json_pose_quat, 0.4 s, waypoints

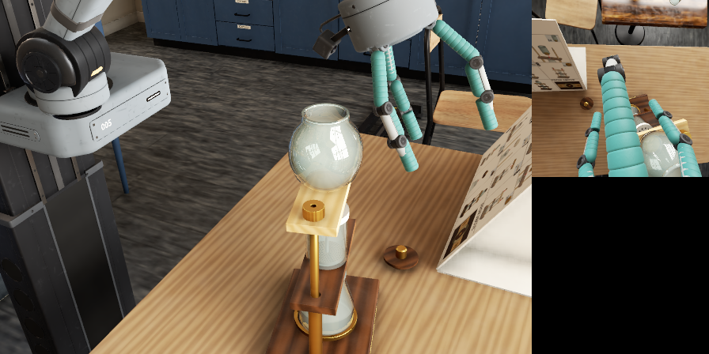R 715 -22 307, 44 -3 -90, 62 -72 32, 108. Camera 835 -647 638, -43 74 -52, 88 48 -6
{"arm": {"position": [0.715, -0.022, 0.307], "rotation": [0.096, 0.904, 0.365, 0.203], "gripper": 0.108}}

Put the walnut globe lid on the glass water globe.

{"arm": {"position": [0.703, 0.032, 0.222], "rotation": [0.076, 0.895, 0.393, 0.196], "gripper": 0.053}}
